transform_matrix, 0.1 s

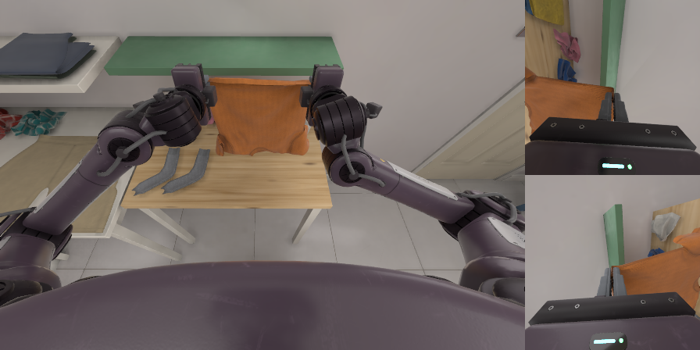R 564 -125 438, 96 -1 -28, -28 0 -96, 3. L 566 141 439, 96 -1 -28, 28 0 96, 4. Base. Head 0 58. Camera 126 0 719, 53 0 -85, 0 -100 0
right matrix: -0.009 -0.281 0.960 0.564 -1.000 0.005 -0.008 -0.125 -0.002 -0.960 -0.281 0.438; gripper: 0.003
left matrix: 0.009 0.278 0.961 0.566 1.000 -0.001 -0.009 0.141 -0.001 0.961 -0.278 0.439; gripper: 0.004
base: 0.000 0.000 0.000
head: -0.001 1.013

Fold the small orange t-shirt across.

right matrix: -0.009 -0.277 0.961 0.571 -1.000 0.005 -0.008 -0.124 -0.002 -0.961 -0.278 0.437; gripper: 0.006
left matrix: 0.008 0.275 0.962 0.572 1.000 -0.001 -0.008 0.143 -0.001 0.962 -0.275 0.438; gripper: 0.006
